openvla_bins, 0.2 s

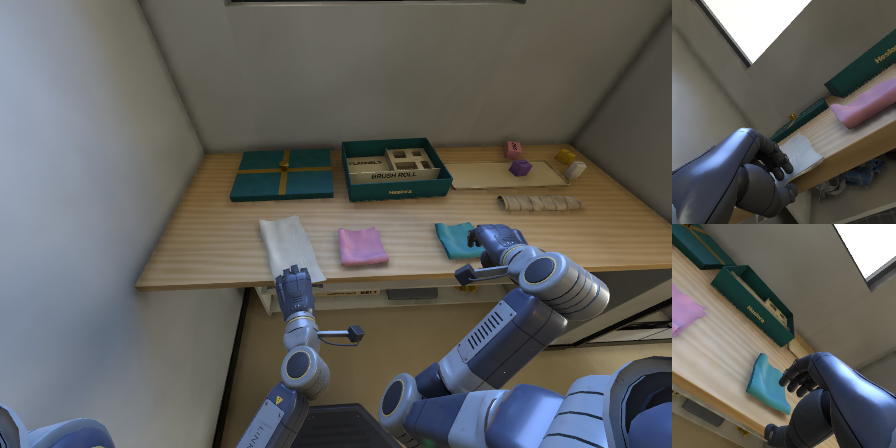R 316 73 563, 18 45 88, 1 -89 45, 50, tips 15 14 125, 21 79 125, 4 80 125, -13 79 122, -27 82 109. L -85 146 635, -14 5 99, 17 98 -2, 12, tips 15 -34 124, 21 -60 125, 4 -60 126, -12 -59 122, -28 -60 109. Base. Camera 1415, 0 -67 -74

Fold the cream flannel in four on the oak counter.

128 128 128 128 128 128 134 128 128 128 128 128 128 128 128 128 128 128 128 128 128 128 127 127 126 128 128 128 9 128 126 128 128 130 128 128 131 128 128 131 128 129 132 128 128 128 128
